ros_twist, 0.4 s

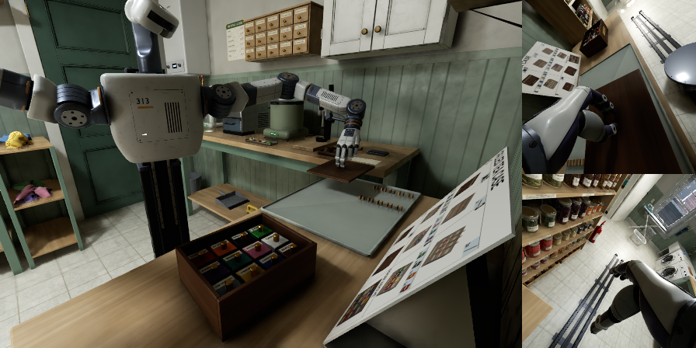R 444 -392 355, 0 0 -100, 42 -91 0, 96, tips 15 -12 123, 21 106 124, 4 106 125, -13 107 122, -28 104 102. L 343 606 103, 0 0 -100, -50 87 0, 13, tips 15 -32 124, 24 -61 125, 6 -60 125, -10 -40 60, -21 -40 54. Base. Camera 970 -127 376, -82 48 -32, 51 86 -1

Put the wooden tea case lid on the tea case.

right_twist: {linear: {x: 0.000, y: 0.000, z: 0.000}, angular: {x: 0.00, y: 0.00, z: 0.00}}
right_gripper: {position: 0.096}
right_thumb: {thumb_x: 0.000, thumb_y: 0.000, thumb_z: 0.000}
right_index: {index_x: 0.000, index_y: 0.000, index_z: 0.000}
right_middle: {middle_x: 0.000, middle_y: 0.000, middle_z: 0.000}
right_ring: {ring_x: 0.000, ring_y: 0.000, ring_z: 0.000}
right_little: {little_x: 0.000, little_y: 0.000, little_z: 0.000}
left_twist: {linear: {x: 0.067, y: -0.142, z: 0.081}, angular: {x: -0.01, y: -0.01, z: -0.02}}
left_gripper: {position: 0.000}
left_thumb: {thumb_x: 0.000, thumb_y: 0.000, thumb_z: 0.000}
left_index: {index_x: 0.000, index_y: 0.000, index_z: 0.000}
left_middle: {middle_x: -0.001, middle_y: 0.003, middle_z: 0.000}
left_ring: {ring_x: 0.000, ring_y: 0.000, ring_z: -0.003}
left_little: {little_x: -0.001, little_y: -0.003, little_z: -0.003}
cmd_vel: {linear: {x: 0.000, y: 0.000}, angular: {z: 0.000}}
